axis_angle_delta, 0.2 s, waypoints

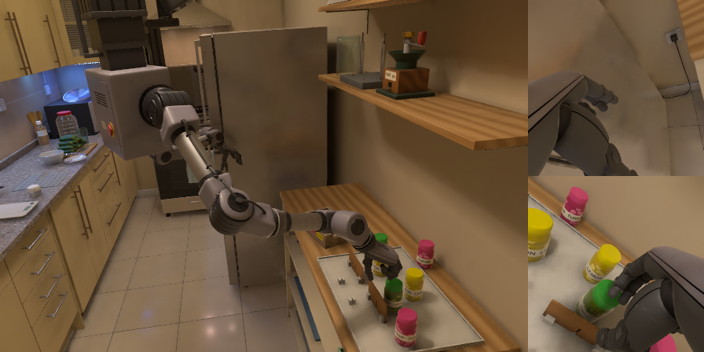R 416 -669 997, 0 0 -100, 88 -48 0, 39, tips 15 20 124, 23 74 125, 5 74 125, -11 40 66, -27 38 59. L 593 425 1005, 0 0 -100, -100 0 0, 96, tips 15 12 123, 26 -105 124, 5 -106 125, -16 -106 122, -40 -102 103. Base. Camera -356 -1192 1699, 54 75 -38, 79 -60 -6

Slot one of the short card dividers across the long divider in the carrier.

right position: -1.7 -3.2 -0.8; rotation: -0.61 0.24 -0.75 0.8; thumb: 0.0 0.0 0.0; index: 0.0 0.0 0.1; middle: 0.0 0.0 0.1; ring: 0.0 0.0 0.0; little: 0.0 0.0 0.0
left position: 0.0 0.0 0.0
base: 0.0 0.0 0.0
